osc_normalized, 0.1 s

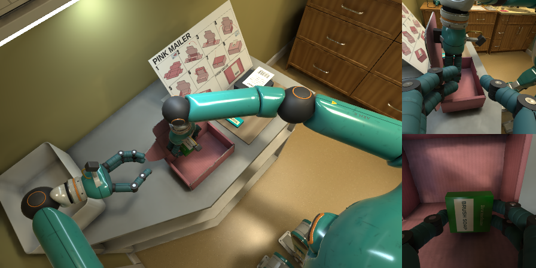R 608 82 117, 10 -1 -100, 0 100 0, 50, tips 0 -33 145, 12 35 146, -12 34 147. L 587 233 241, -20 -91 -36, -98 21 3, 29, tips 0 23 145, 12 -23 146, -12 -22 147. Base. Camera 291 210 792, 40 -25 -88, -68 -73 -10

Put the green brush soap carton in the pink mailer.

[0.000, 0.000, -0.012, 0.000, 0.000, 0.000, 0.45, 0.000, 0.000, 0.000, 0.000, 0.000, 0.000, 0.000, 0.000, 0.000, 0.000, -0.002, 0.001, 0.000, 0.000, 0.000, 0.55, 0.000, 0.000, 0.000, 0.000, 0.000, 0.000, 0.000, 0.000, 0.000, 0.000, 0.000, 0.000]
